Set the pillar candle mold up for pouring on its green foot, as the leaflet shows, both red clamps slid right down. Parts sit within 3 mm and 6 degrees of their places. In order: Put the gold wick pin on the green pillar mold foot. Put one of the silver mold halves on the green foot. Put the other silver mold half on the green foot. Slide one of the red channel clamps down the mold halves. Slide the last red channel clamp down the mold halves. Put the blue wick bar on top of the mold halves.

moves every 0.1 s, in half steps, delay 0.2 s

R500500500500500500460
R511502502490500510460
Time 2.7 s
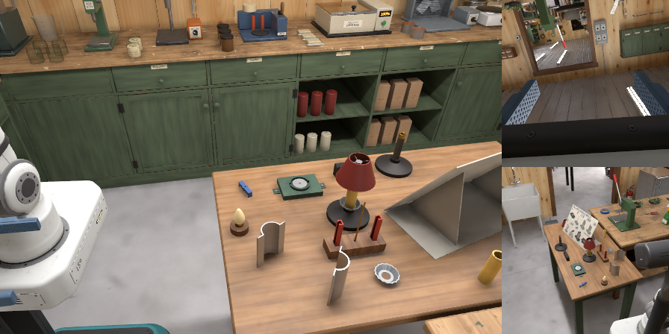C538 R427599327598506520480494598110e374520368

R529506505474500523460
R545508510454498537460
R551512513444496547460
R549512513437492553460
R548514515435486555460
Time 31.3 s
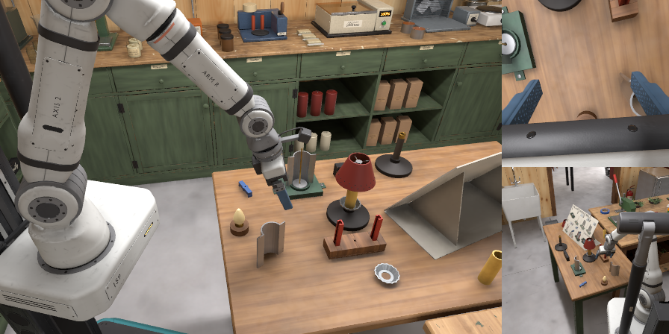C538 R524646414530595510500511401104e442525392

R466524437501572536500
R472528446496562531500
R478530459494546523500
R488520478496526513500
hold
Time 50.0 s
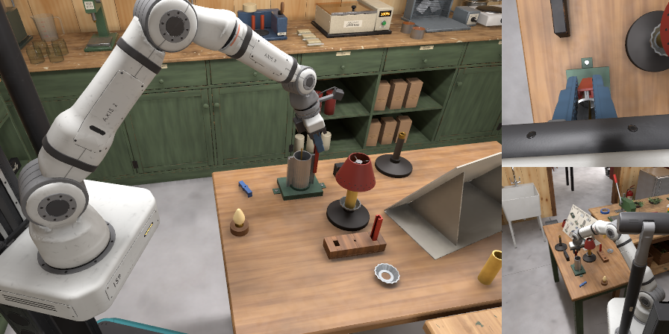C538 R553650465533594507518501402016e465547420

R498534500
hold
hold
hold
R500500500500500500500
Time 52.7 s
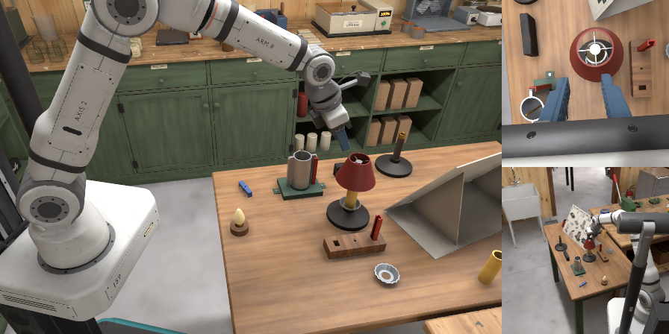C538 R561622431541590513519505402036e455533400

R568532416485500539500
R561566434488500543500
R552592450491500540500
R536610465493500530500
R525616479495500519500
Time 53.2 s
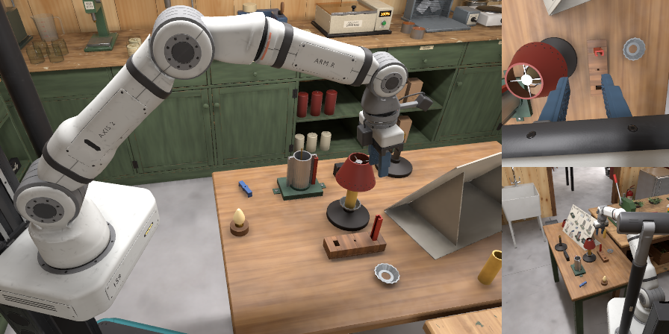C538 R577629410514599503519500402036e476549395

R512606490498500511500
R505588495
R502554498
R500520500500500500500
hold
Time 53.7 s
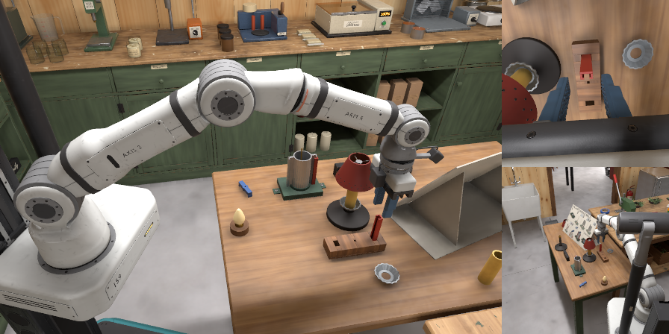C538 R582654406500600500519500402036e492571394

hold
hold
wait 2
R498498500
hold
hold
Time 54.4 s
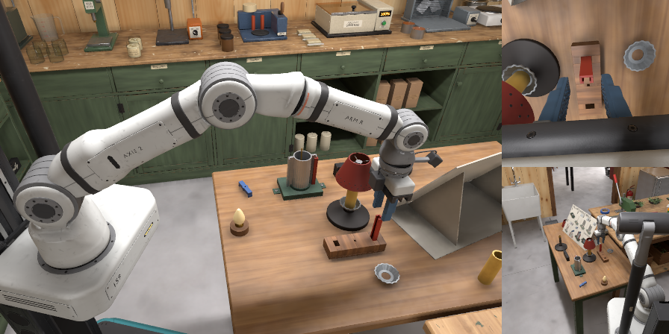C538 R582655406500600500519500402036e493572395

hold
R500518498500502500500
R497534496500504500500
R498544498
R500538500
R500524500
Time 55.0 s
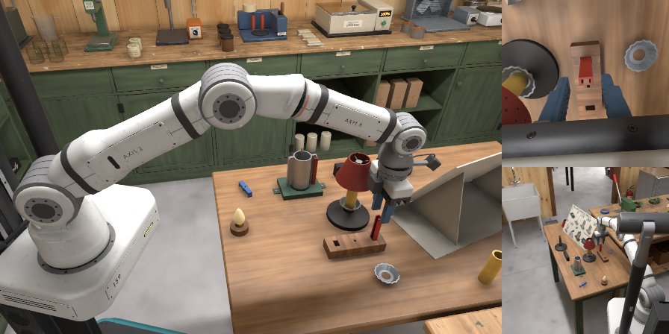C538 R582658405500600500518500402036e493573394

R500510500
hold
hold
R500498500500500500472
hold
hold
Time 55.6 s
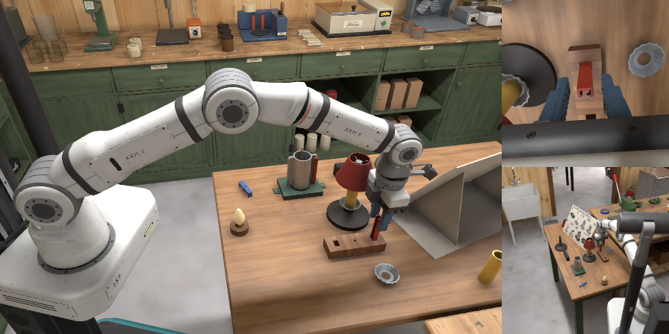C538 R582664406500600500517500401036e494575395

hold
hold
hold
hold
hold
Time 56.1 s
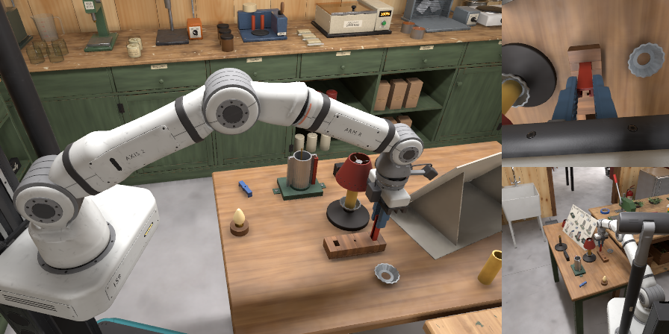C538 R582664405500600500517500401016e494575395

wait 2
R498478500
R498456500
R500436500
R496434499500498498500
R480428500500484492500
R457428498499466484500
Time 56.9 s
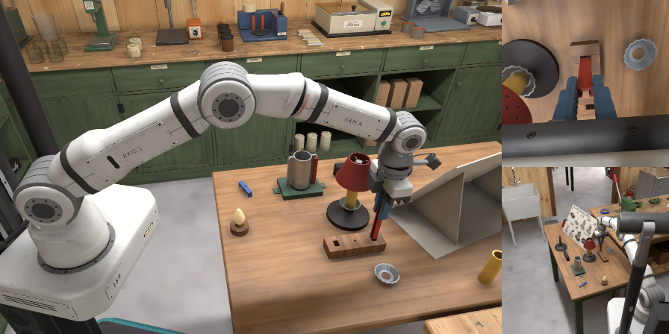C538 R582655405500600500517500401016e493572394

R437428502498448476500
R428434505497438472500
R425444512493430471500
R428452516488426470500
R431462521485426472500
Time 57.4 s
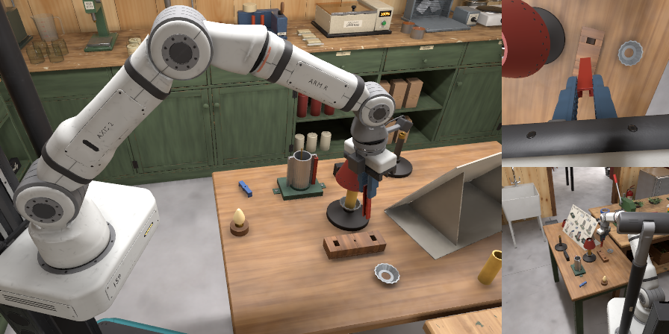C538 R569638406518598502552492415016e476548393

R435470524483426477500
R438476530480426479500
R443480535476424482500
R447484541475424484500
R449488544473424489500
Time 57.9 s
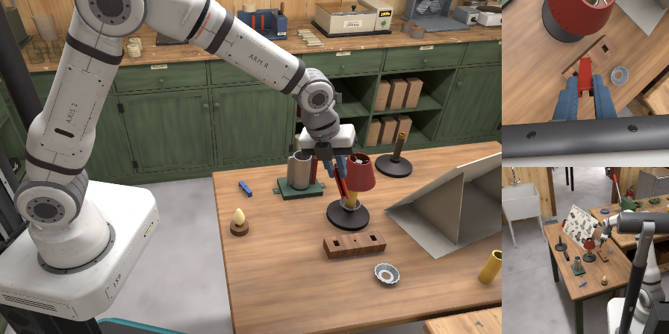C538 R553630412537593507588468466016e453531392

R452492550474424493500
R457494553473424495500
R462500558473424499500
R464500560474424503500
R467502563475424507500
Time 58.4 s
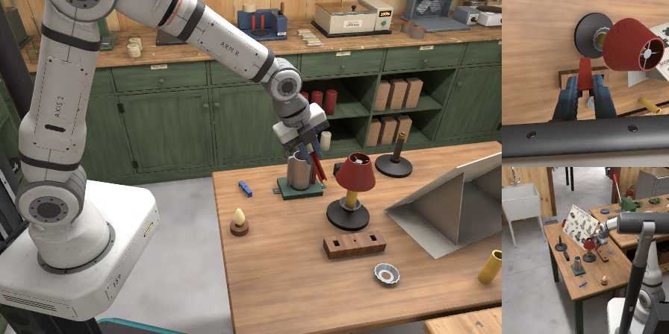C538 R540627424538592511585460536016e442526394

R472504566473424509500
R475506572474424511500
R479506573476424515500
R482504577477424519500
R486504578479426520500
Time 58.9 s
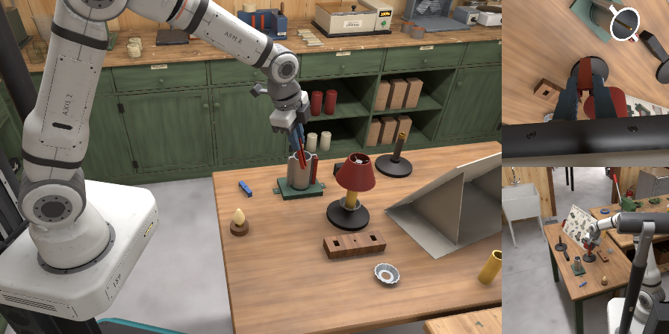C538 R533628441524597510544480588016e444527400

R490506577482430522500
R495508570484438521500
R497514549489458516500
R499520527496478509500
R499514506
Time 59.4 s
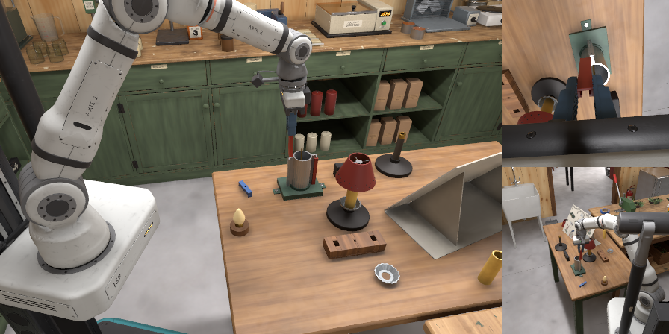C538 R530630459502600501488499599016e454536413

R500504500500498500500
R500500500
hold
hold
hold
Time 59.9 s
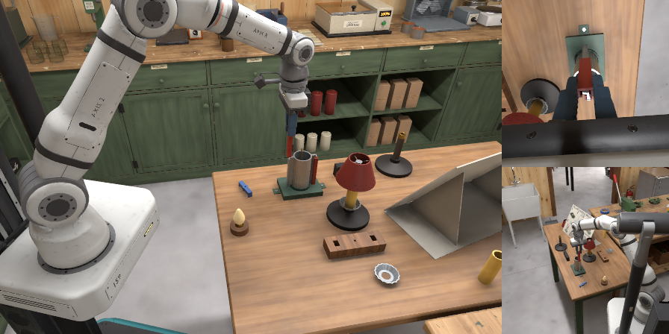C538 R530632461500600500482500598016e457539416

R500500500
R500502500
R502506500
R502508500
R500510500
R498512498
R498512498
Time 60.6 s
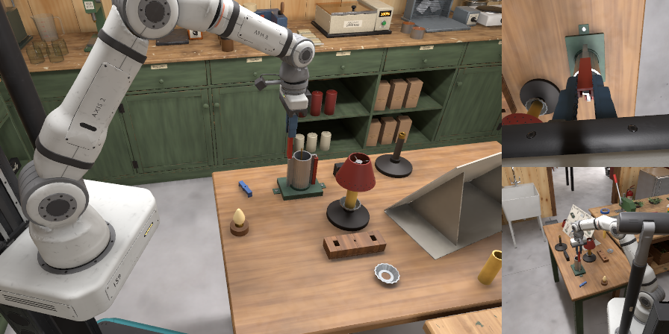C538 R530634461500600500482500598016e457539416

R500512500
R500512500
hold
R500502500
hold
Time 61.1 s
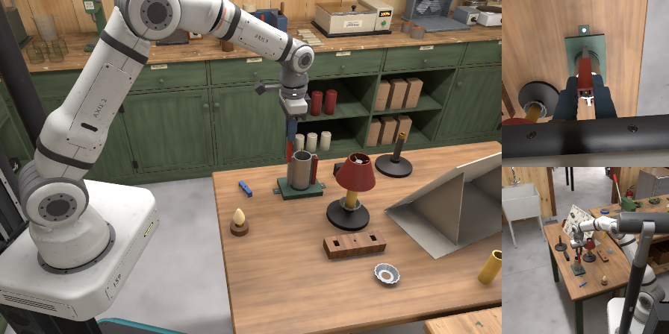C538 R530637461500600500482500598016e458540417

hold
R500522500
R500546500
R500562500
R500562500
R498562498
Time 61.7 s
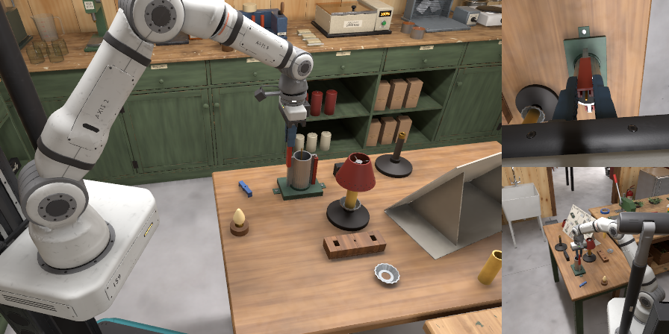C538 R530643461500600500482500598016e459542417

R500562498
R500560500
R500552500
R498532500
R500512500
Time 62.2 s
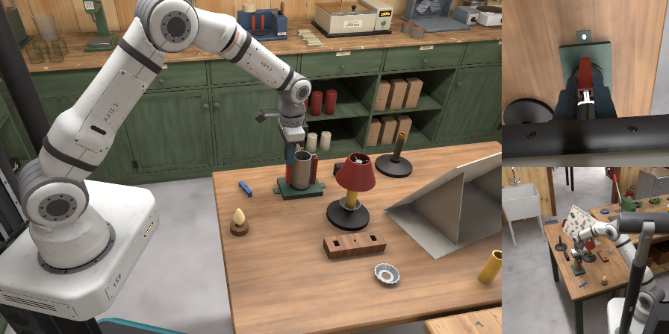C538 R530658461500600500482500598016e464547420

hold
hold
R500502500500498500511
hold
R500502500500500500500
hold
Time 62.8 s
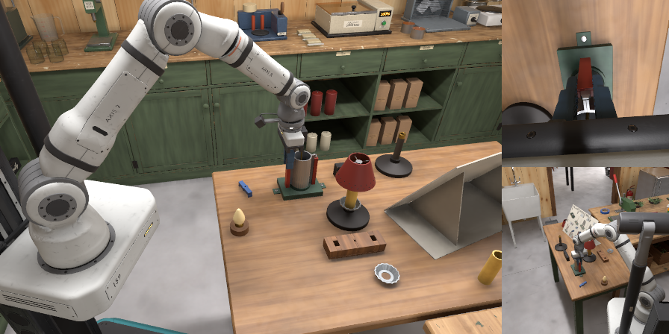C538 R530661461500600500481500598016e466549421

hold
hold
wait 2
R500480500500500500511
R496462499502502500500
R486456499507516497500
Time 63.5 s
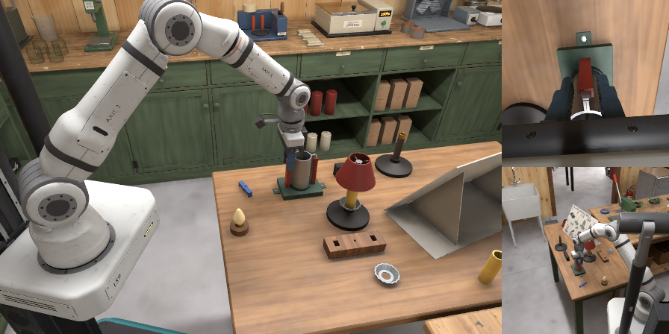C538 R530661461500600500482500598027e466549421

R471470497515532493500
R457492498521552492500
R446514496523564494500
R438534497521570502500
R436546498518570511500
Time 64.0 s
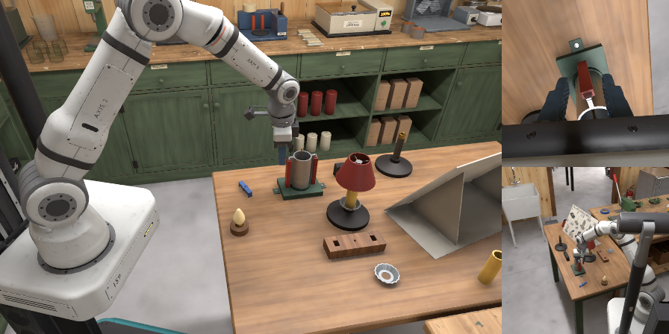C538 R524655461506599510508489599038e459541417

R436554498516568519500
R434556496513566528500
R434554494511564537500
R438550493508558541500
R448540493507546539500
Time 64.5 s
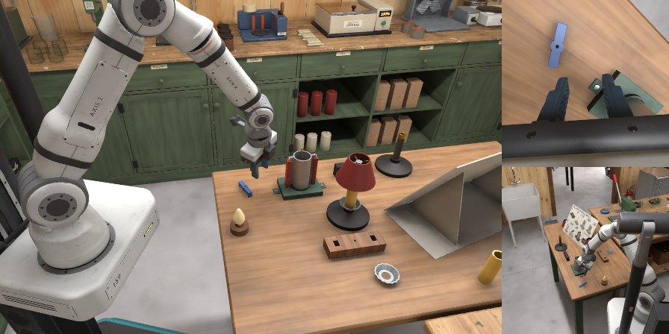C538 R508667460501598521564483575038e456538416

R460530495506532531500
R477516498503516518500
R490506500
hold
R500498500500500500500
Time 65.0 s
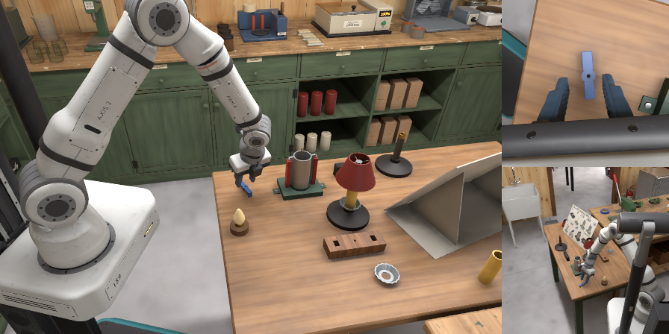C538 R498675459484595528586500551038e462543416

hold
hold
R501514506
R504528509
R500536512
R496534511
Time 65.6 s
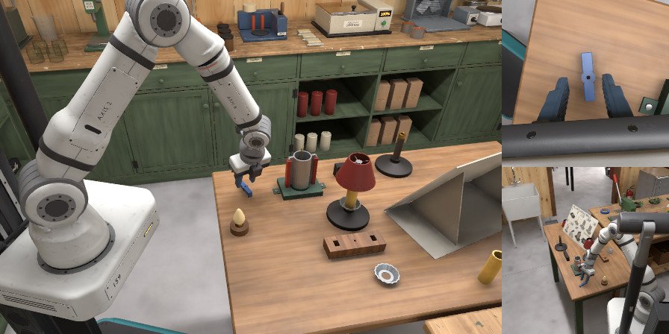C538 R498676460484595528586500551038e462543417

R495520507
R498508502
R500500500500500500500
hold
R500500500
hold
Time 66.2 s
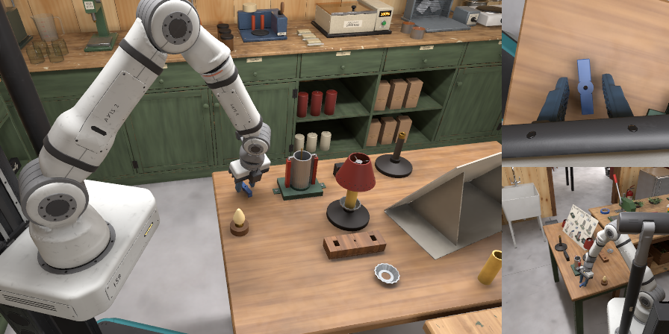C538 R497682462484595528586500551038e465547420

hold
R502500500
hold
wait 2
R500500500500500500470
hold
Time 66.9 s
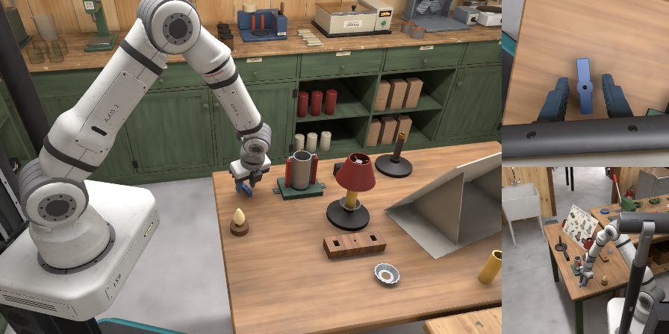C538 R498682462483595528586500551038e465548420

hold
hold
hold
hold
hold
